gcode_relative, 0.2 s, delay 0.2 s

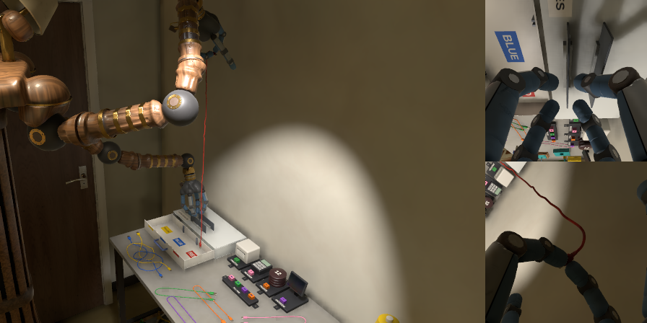R 697 -261 1040, 58 25 -78, 81 -7 58, 4, tips 0 -11 163, 116 0 177, 0 12 163, -116 0 177. L 834 60 150, 2 -33 -94, 71 67 -22, 35, tips 0 27 179, 27 0 178, 0 -27 179, -27 0 179. Base. Camera -198 -1619 1277, 57 72 -38, 80 -60 6

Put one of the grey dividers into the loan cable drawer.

T1 G91 G1 X0.0 Y0.0 Z0.0 A0.0 B0.0 C0.0 S0.0
T2 G91 G1 X0.0 Y0.0 Z0.0 A0.0 B0.0 C0.0 S34.5
